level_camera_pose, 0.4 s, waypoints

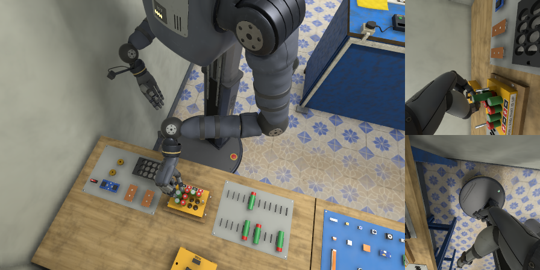R -200 776 526, 61 37 -70, -21 93 31, 96, tips 15 -12 123, 21 106 124, 4 106 125, -13 107 122, -28 104 102. L -92 746 147, 46 71 -53, 73 3 68, 6, tips 16 -32 124, 16 -61 125, 6 -45 62, -10 -43 56, -22 -41 51. Base. Camera 847, -1 90 44, 100 1 0
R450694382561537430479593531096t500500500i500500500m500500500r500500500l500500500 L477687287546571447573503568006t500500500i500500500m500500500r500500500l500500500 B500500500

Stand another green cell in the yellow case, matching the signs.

L477688287546571447573503568000t501492498i501507498l501501501
